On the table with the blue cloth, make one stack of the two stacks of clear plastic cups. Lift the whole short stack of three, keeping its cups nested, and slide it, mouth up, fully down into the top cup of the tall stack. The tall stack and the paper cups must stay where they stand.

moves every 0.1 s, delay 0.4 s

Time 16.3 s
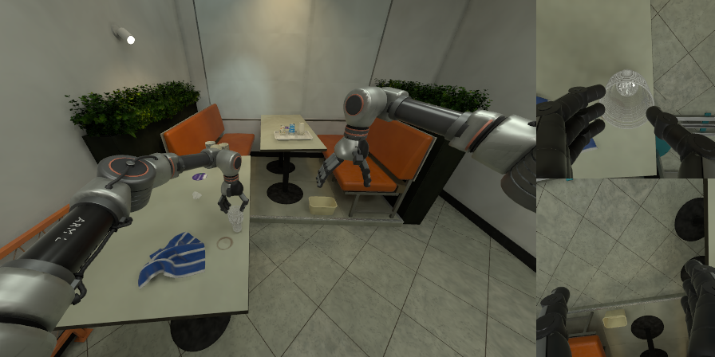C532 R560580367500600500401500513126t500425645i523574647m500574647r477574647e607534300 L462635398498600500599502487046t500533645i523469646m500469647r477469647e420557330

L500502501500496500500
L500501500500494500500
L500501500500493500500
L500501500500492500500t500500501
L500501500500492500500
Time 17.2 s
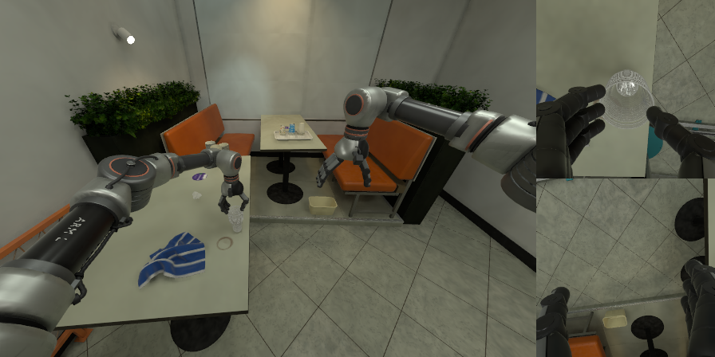C532 R560580367500600500401500513126t500425645i523574647m500574647r477574647e607534300 L462635398498600500600502501046t500533645i523469646m500469646r477469647e420557330

L500503500m500499501
hold
Lt500500499
L500500500t500505500i500495501m500496501r500496500
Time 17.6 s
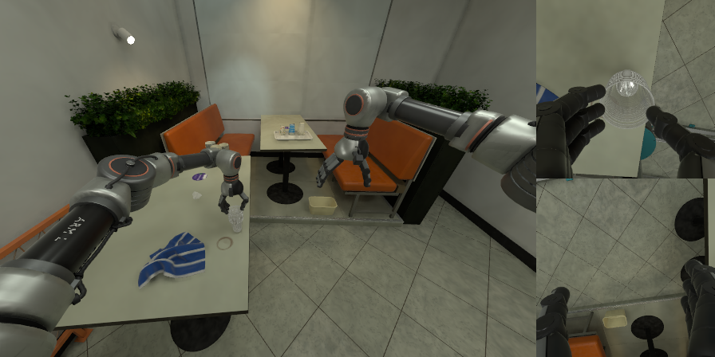C532 R560580368500600500401500513126t500425645i523574647m500574647r477574647e607534300 L462635398498600500600502506047t500533645i523469646m500468646r477469647e420557330

L500498501t500512499i500490500m500489500r500490500
L500497501t500520499i500485500m500481499r500485500
L500496500t500521498i500487500m500485499r500487500
L500496500t500510500m500493500
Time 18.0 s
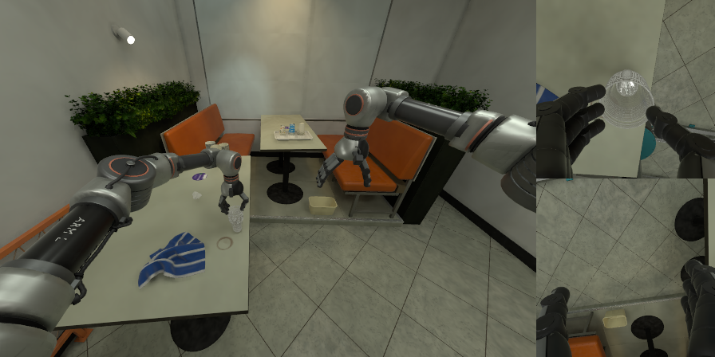C532 R560580367500600500401500513126t500425645i523574647m500574647r477574647e607534300 L462635398498600500600502506049t500534645i523467647m500467647r477467647e420557330

L500497500t500502500m500499500
Lt500497501m500501500
hold
hold
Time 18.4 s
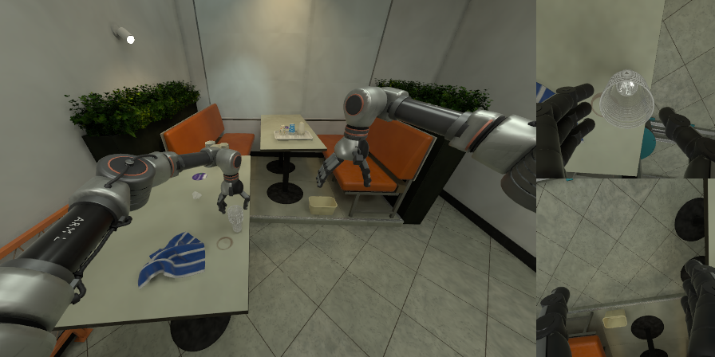C532 R560580367500600500401500513126t500425645i523574647m500574647r477574647e607534300 L462634398498600500600502506083t500552644i523453647m500451647r477454647e420556330

L500501500
L500503500
L500506500
L500508500
L500509500
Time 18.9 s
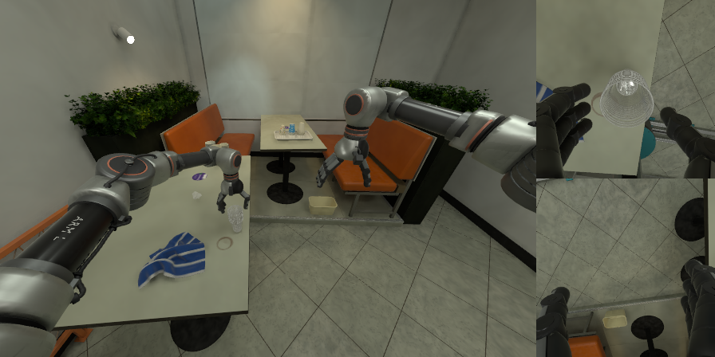C532 R560580367500600500401500513126t500425645i523574647m500574647r477574647e607534300 L462634398498600500600502506079t500549645i523453647m500452647r477453647e420556330

L500510500
L500509500
L500506500
L500504500
